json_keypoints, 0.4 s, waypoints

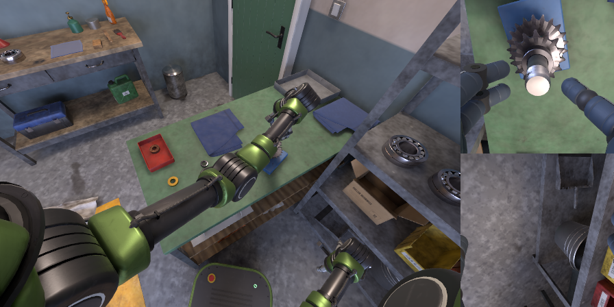R 288 -399 722, 32 -27 -91, 68 -60 42, 126, tips 0 -75 146, 12 74 147, -12 74 147. L 690 -108 1033, 0 0 -100, 80 60 0, 46, tips 0 31 144, 12 -33 146, -12 -32 146. Base. Camera 106 9 1642, 58 9 -81, 15 -99 0
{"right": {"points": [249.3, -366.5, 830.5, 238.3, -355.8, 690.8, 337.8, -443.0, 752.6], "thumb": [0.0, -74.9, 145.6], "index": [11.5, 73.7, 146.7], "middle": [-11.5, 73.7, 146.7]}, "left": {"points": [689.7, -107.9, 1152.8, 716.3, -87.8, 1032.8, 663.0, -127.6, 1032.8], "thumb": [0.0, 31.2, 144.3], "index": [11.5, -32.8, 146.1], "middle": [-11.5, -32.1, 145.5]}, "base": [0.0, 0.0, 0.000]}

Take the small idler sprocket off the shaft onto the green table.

{"right": {"points": [249.4, -366.3, 830.5, 238.3, -355.7, 690.8, 337.9, -442.9, 752.7], "index": [11.5, 73.6, 146.7], "middle": [-11.5, 73.6, 146.7]}, "left": {"points": [688.5, -107.6, 1095.5, 718.0, -85.5, 975.6, 659.5, -129.2, 975.4], "thumb": [0.0, 35.8, 145.8], "index": [11.5, -34.2, 146.9], "middle": [-11.5, -34.8, 146.8]}, "base": [-0.2, 0.2, 0.000]}
